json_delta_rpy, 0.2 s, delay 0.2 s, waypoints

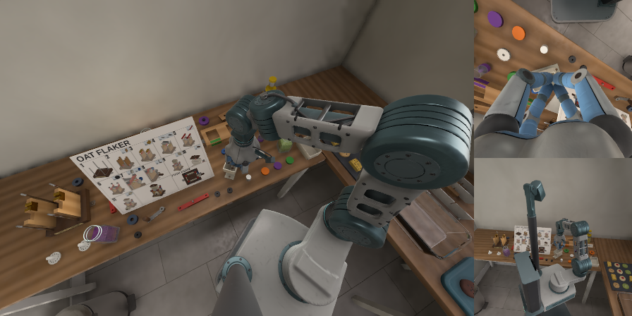R 237 341 189, 0 1 -100, -69 72 0, 7, tips 0 -13 158, 12 0 158, 0 13 158, -12 0 158. Base. Head 34 62. Camera -5 198 757, 39 26 -88, 56 -83 0

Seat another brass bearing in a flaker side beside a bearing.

{"arm": {"position": {"x": -0.3, "y": 0.7, "z": -0.1}, "rotation": {"roll": -0.3, "pitch": 0.1, "yaw": -0.8}, "grip": 0.03, "thumb": {"thumb_x": 0.0, "thumb_y": 1.2, "thumb_z": 0.2}, "index": {"index_x": 0.4, "index_y": 0.0, "index_z": 0.5}, "middle": {"middle_x": 0.0, "middle_y": -0.7, "middle_z": 0.0}, "ring": {"ring_x": 0.8, "ring_y": 0.0, "ring_z": -0.2}}, "base": {"forward": 116.1, "left": 12.7, "turn_left": 12.8}, "head": {"pan": -0.5, "tilt": -0.4}}
